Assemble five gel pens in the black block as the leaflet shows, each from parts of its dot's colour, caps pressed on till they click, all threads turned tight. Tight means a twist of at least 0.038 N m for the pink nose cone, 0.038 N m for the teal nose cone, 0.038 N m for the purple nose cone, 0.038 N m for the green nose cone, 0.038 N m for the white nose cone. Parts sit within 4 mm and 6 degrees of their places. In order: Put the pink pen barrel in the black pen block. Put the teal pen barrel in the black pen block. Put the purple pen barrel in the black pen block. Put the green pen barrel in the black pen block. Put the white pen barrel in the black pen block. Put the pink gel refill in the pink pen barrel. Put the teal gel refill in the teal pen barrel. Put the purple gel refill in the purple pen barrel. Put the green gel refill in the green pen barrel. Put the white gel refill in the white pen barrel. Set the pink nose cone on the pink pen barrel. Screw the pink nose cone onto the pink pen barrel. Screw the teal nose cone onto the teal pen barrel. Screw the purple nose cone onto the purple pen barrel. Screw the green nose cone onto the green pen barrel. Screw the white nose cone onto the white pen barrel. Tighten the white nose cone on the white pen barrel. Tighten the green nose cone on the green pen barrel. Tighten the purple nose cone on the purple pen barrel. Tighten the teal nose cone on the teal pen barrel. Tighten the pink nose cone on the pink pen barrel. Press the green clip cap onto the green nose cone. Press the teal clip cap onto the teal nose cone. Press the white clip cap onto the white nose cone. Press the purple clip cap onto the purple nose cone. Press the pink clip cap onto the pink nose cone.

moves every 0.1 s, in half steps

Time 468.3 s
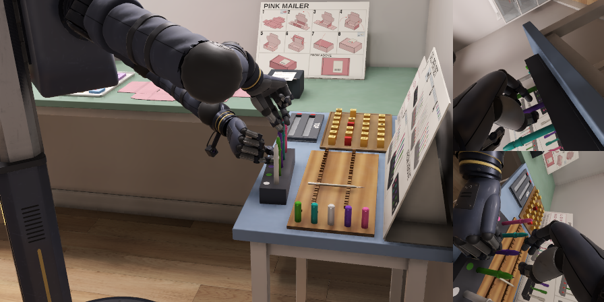C523 R528617559547587484531500595020t515529624i524564626m506565625r490540566l478539560e493559465 L523638562592526472529500596009t515471625i516436625m506458571r491460564l478461558e441601659

Lm500500502
Lr500500502l501500501
Lm500499502
L502498499499498498500
L506498498
L508498497m500499501
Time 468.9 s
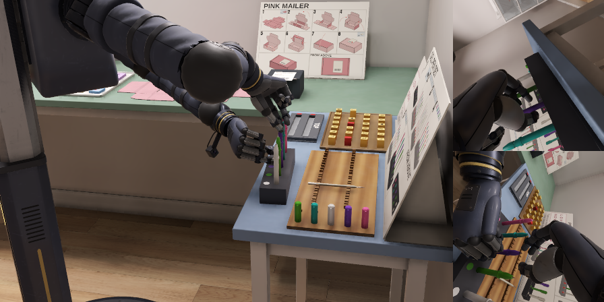C523 R528617559547587484531500595020t515529624i524564626m506565625r490540566l478539560e493559465 L524638562593526473528500596009t515471625i516436625m506457574r491460566l479461560e440602658

L509498497
L509500497
L508500499
L506500500
L504500499498500501500
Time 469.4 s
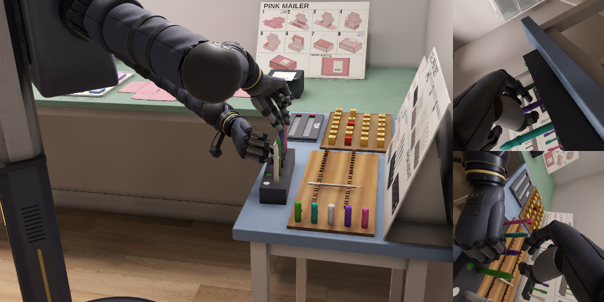C523 R528617559547587484531500595020t515529624i524564626m506565625r490540566l478539560e493559465 L527638561593526473528500596009t515471625i516436625m506456574r491460566l479461560e442602657

hold
hold
Lt500495499i500503500
Lt500494499i500504500
Lt500495500i500504500
Lt500497500i500504500
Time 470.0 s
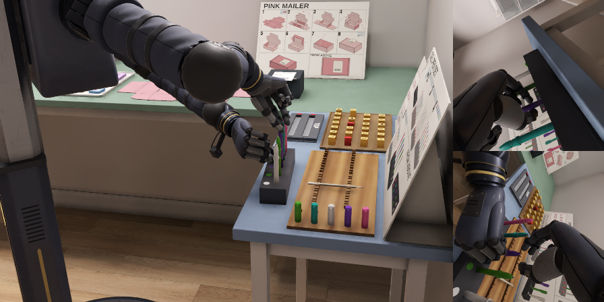C523 R528617559547587484531500595020t515529624i524564626m506565625r490540566l478539560e493559465 L527638561593526473528500596003t515466624i516439625m506456574r491460566l479461560e442602657

Lt500497500i500504500
Lt500496500i501505500
Lt500494498i501506498
Lt502481493i503519492m500500497r499499498l500500498
Lt504469485i506530484r500500497
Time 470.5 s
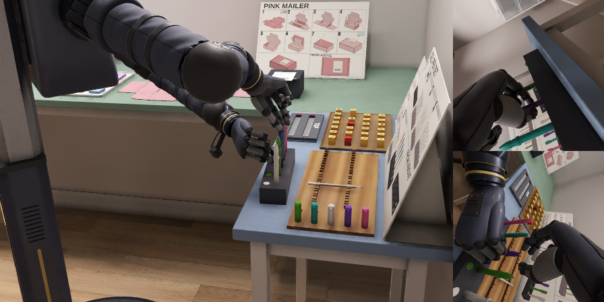C523 R528617559547587484531500595020t515529624i524564626m506565625r490540566l478539560e493559465 L527638561593526473528500596000t515464624i516443625m506456574r490460566l479461559e442602657

Lt505466482i507531482m500500497l500500497
Lt505466482i507532482m500500497r500500497
Lm500500497r500500497l501500498
Lm500500497r500500497l501499498
Lm500500497r500500497l501499498
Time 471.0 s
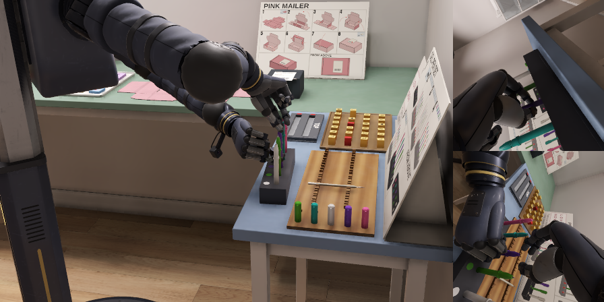C523 R528617559547587484531500595020t515529624i524564626m506565625r490540566l478539560e493559465 L527638561593526473528500596000t515462624i516443625m507456568r491460561l479460555e442602657

hold
R500500500500496500500 Lm500500497r500499497l500500498
R499500498498474501500
R498500494498450501500 Lt505468483m500500497l500500498
R499500492501440502500
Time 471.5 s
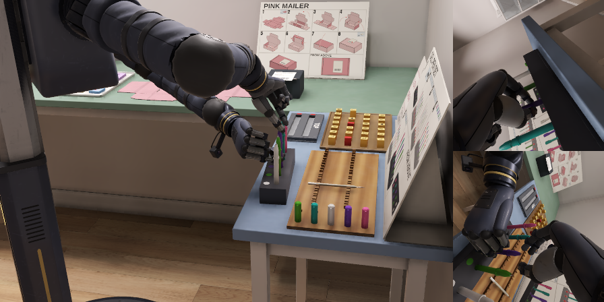C523 R528617559549587495506502600020t515529624i524564626m506565625r490540566l478539560e490555462 L527638561593526472528500596000t515462624i516443625m507456564r491459557l479460552e442602657

R502500493503444501500 Lm500499498r499499499l500499499
R503498497502452499500
R503498497502454499500
R503500497500454500500 Lr500499499l500499499
R503500497500452500500
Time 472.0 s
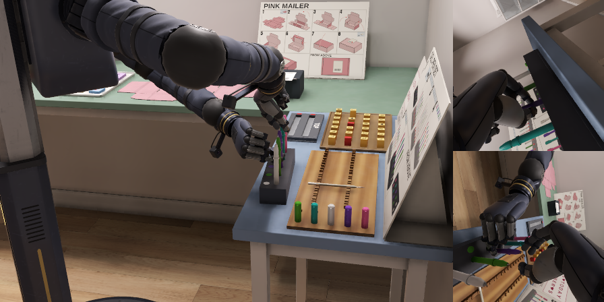C523 R529617558546587519461501592020t515529624i524564626m506565625r490540566l478539560e487551459 L527638561593526473528500596000t515462624i516443625m507455563r490458556l478458551e442602657

R501500497501446502500
R503500497501442502500
R504500499500438500500e529512522
R506500498500424500500
R508498497500410500500
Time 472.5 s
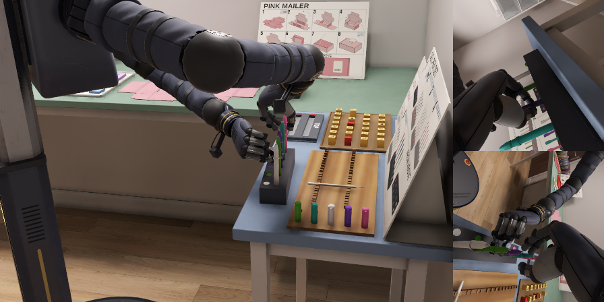C523 R529617558529587540419501559020t515529624i524564626m506565625r490540566l478539560e494554465 L527638561593526473528500596000t515462624i516443625m507455563r490458556l478458551e442602657

R508500499501402502500
R509502501501402502500e570524586
R510502503500402500500
R508502504497410499500
R498508505497446499500
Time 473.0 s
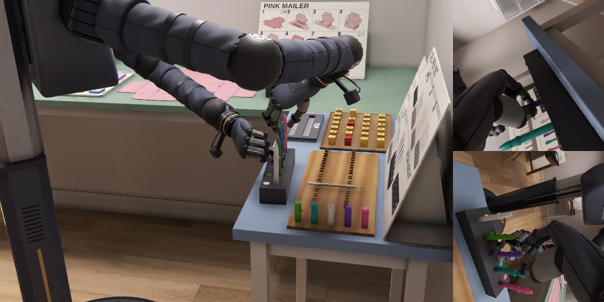C523 R530617559483586548405500468020t515529624i524564626m506565625r490540566l478539560e511561487 L527638561593526473528500596000t515462624i516443625m507455563r490458556l478458551e442602657

R489516504
R489522499
R496524499
R500520500
R501512502t500504500i500494500m500495500
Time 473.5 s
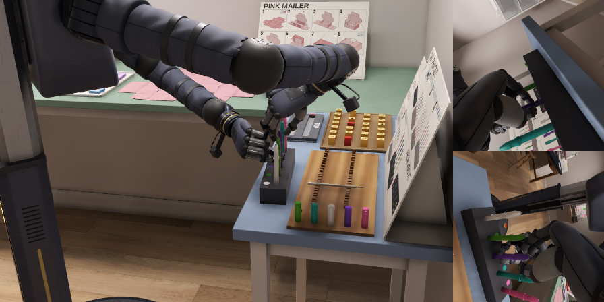C523 R528622559482586547406500466020t515529624i524564626m506564626r490540566l478539560e511563489 L527638561593526473528500596000t515462624i516443625m507455563r490458556l478458551e442602657

R500506500
Ri500494500m500494500
Rt500504501i500494500m500494500
Rt500504501i500494500m500494500
Rt500504500i500494500m500494500
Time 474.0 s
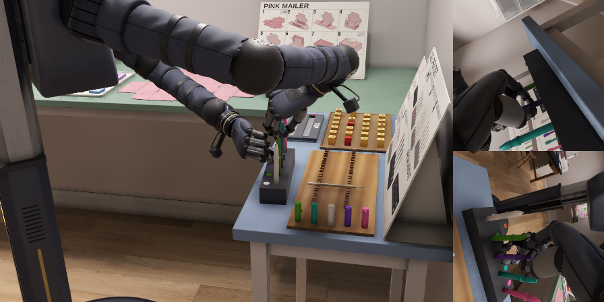C523 R528623559483586547406500466005t515535625i524555626m506555626r490540566l478539560e511564490 L527638561593526473528500596000t515462624i516444625m507455563r490458556l478458551e442602657

Ri500498499
Rt501511497i499495498m500496498r500500499l500500499
Rt502519493i498492496m499493495r500500497l501500497
Rt503524491i497490496m499491494
R499500503500504500500t502521491r500500497
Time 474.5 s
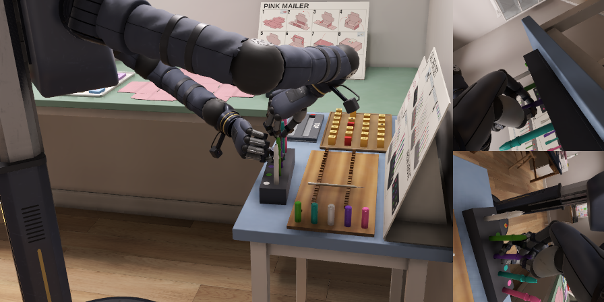C523 R528623559483587547406500466001t515538624i524554626m506554625r490540563l479539557e511564490 L527638561593526472528500596000t515462624i516444625m507455563r490458556l478458551e442602657

R498498501500518500500t502521492i497488496m500489495r500500497l501500497
R496498499500538500500e480490460
R493500498500558500500i497488495m499489494r500500497
R493500498500572500500t504521491i497489495r500501497l500500498
R493500498500576500500
